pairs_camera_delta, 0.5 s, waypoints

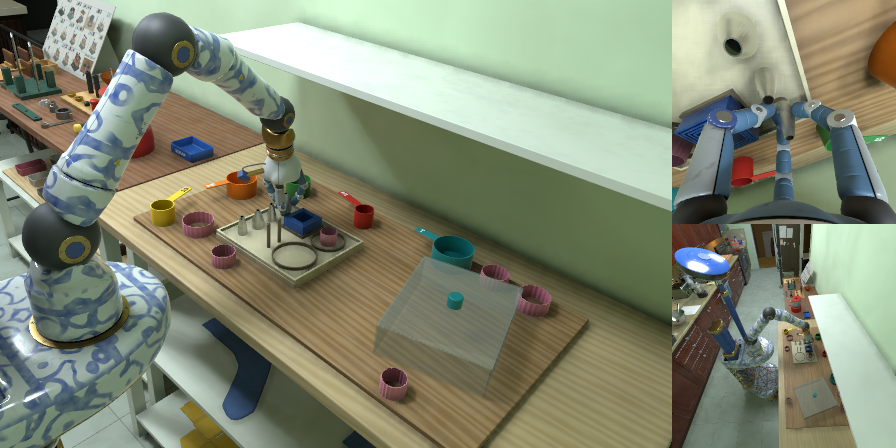R -122 -50 1343, 0 70 71, 10 -71 70, 24, tips 0 -20 146, 17 9 146, -18 10 146. Base. Camera 1585, 6 -85 -52

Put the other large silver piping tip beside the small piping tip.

position x=+0 y=+8 z=+4 grip=-15 thumb thumb_x=+0 thumb_y=+5 thumb_z=-2 index index_x=-5 index_y=-3 index_z=-2 middle middle_x=+7 middle_y=-5 middle_z=-3 | base forward=+0 left=+0 turn_left=+0.0
